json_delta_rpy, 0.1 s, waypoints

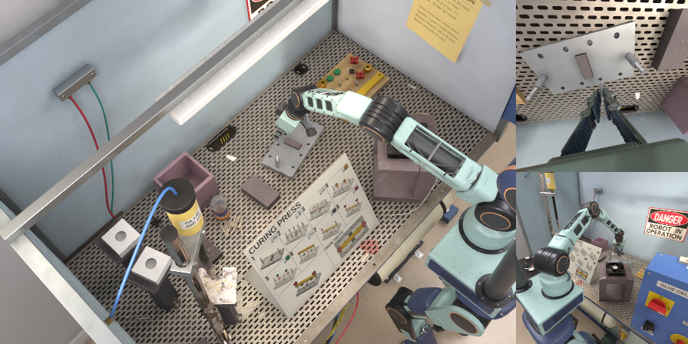R 742 85 93, 37 11 -92, -27 96 0, 8. Base. Camera -116 819 1746, 42 -30 -86, -70 -71 -9

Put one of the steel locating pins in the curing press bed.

{"arm": {"position": {"x": 0.8, "y": 1.9, "z": -12.9}, "rotation": {"roll": 0.2, "pitch": -0.1, "yaw": 0.0}, "grip": 0.00}, "base": {"forward": 0.2, "left": 0.1, "turn_left": 0.0}}
